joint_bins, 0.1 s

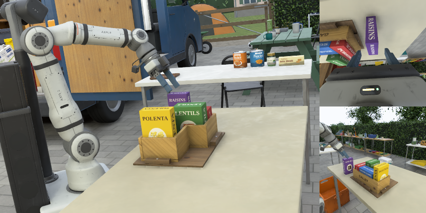R joints -6 -18 121 -30 58 62, 426 -55 161, 38 -38 -84, 70 71 -1, 70. Torso joints 235. Base. Camera -139 -1410 442, 34 91 -23, 92 -37 -12

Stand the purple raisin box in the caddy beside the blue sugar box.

131 130 130 127 123 128 163 128 128 128 128
